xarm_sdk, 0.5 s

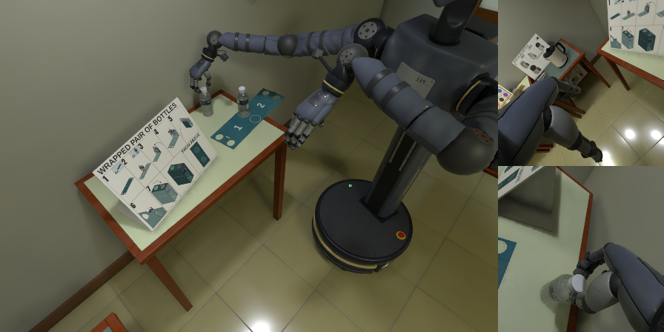R 562 -676 149, 0 0 -100, 100 6 0, 24, tips 15 25 124, 23 64 125, 6 64 124, -10 40 61, -21 39 55. L 509 -24 382, 0 0 -100, -100 0 0, 96, tips 15 12 123, 21 -106 124, 4 -106 125, -13 -107 122, -28 -104 102. Base. Camera 928 425 981, -29 -56 -78, -86 51 -5
right.set_servo_cartesian([562.4, -675.8, 148.9, -179.9, 0.1, 93.4])
right.set_gripper_position(209)
right.move_thumb(14.8, 24.9, 124.1)
right.move_index(23.4, 63.5, 125.2)
right.move_middle(6.2, 63.5, 124.4)
right.move_ring(-9.8, 40.0, 60.5)
right.move_little(-21.0, 39.4, 54.9)
left.set_servo_cartesian([508.9, -24.2, 381.9, 180.0, 0.0, -90.0])
left.set_gripper_position(850)
left.move_thumb(15.1, 12.0, 123.1)
left.move_index(21.1, -105.7, 124.2)
left.move_middle(4.0, -106.2, 125.3)
left.move_ring(-12.5, -106.9, 121.6)
left.move_little(-28.1, -104.5, 102.2)
base.move(0.0, 0.0, 0.0)

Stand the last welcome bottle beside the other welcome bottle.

right.set_servo_cartesian([577.9, -656.9, 180.3, -179.8, 0.0, 94.9])
right.set_gripper_position(74)
right.move_thumb(16.8, 39.8, 120.4)
right.move_index(22.4, 56.6, 123.4)
right.move_middle(6.2, 57.0, 122.4)
right.move_ring(-9.8, 40.9, 57.1)
right.move_little(-21.3, 40.8, 51.3)
left.set_servo_cartesian([508.9, -24.1, 381.9, 180.0, 0.0, -90.0])
base.move(0.1, 0.0, 0.0)
